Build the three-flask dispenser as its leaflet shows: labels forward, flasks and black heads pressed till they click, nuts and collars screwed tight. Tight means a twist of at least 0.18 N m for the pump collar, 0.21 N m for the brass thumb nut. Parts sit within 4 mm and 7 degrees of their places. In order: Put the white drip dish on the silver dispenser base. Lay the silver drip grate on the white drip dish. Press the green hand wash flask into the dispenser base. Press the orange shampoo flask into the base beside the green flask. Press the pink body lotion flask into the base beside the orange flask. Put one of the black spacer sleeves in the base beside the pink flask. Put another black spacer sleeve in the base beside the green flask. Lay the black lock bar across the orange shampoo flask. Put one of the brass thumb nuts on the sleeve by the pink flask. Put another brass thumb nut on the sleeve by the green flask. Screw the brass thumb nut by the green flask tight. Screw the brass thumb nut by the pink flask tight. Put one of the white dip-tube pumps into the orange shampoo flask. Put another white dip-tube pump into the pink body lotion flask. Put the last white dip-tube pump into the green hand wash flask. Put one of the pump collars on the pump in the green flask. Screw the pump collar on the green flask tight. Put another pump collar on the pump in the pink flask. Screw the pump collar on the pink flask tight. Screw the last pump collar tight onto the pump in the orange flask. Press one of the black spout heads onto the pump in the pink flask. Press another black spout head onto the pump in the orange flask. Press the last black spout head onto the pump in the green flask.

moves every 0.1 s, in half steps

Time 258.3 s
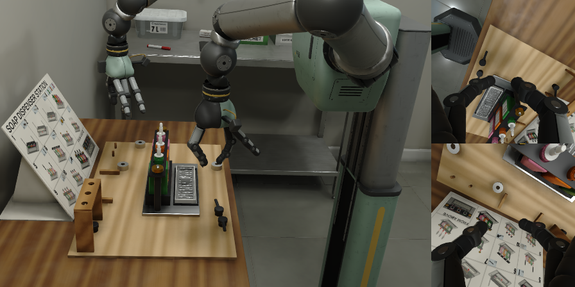C526 R436633582499600500558500419043t500469645i523603629m500530647r477602629e494533626 L504631497501600501409501459022t500520645i523398629m500481647r477397629e544533440

B502507478
hold
hold
hold
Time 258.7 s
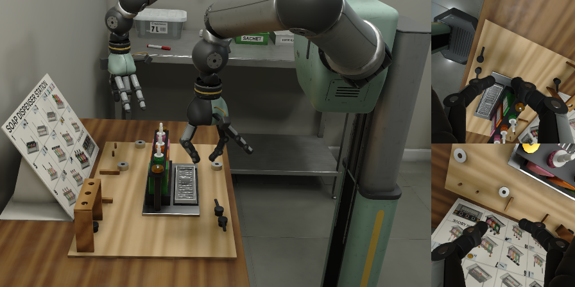C526 R436633586499600500555500416043t500469645i523603629m500530647r477602629e496533629 L501631499501600501407501462022t500520645i523398629m500481647r477397629e538533440

hold
hold
R502508500
R502520502e490524501
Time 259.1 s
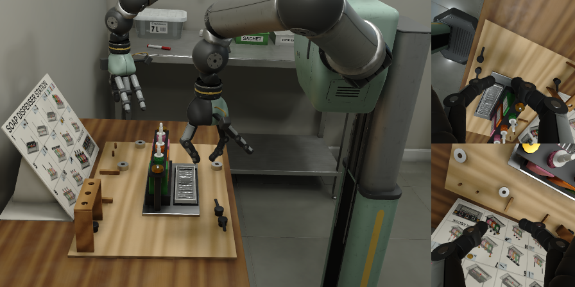C526 R436634586499600500555500416043t500469645i523603629m500530647r477602629e496533628 L501631499501600501407501462022t500520645i523398629m500481647r477397629e538533440

R502540502e481546507
R502558502e477562509
R502576502e475576507
R504590501e478578501
